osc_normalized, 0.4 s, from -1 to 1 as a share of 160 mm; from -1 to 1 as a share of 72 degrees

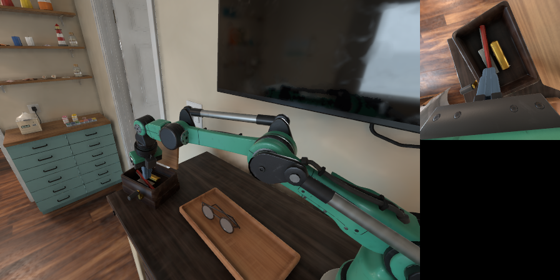R 526 110 88, 30 -1 -96, -3 -100 0, 0. Camera 68 278 418, 66 -61 -44, -68 -73 0

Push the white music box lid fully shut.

[-0.027, -0.226, 0.510, 0.006, -0.049, -0.019, 0.99]
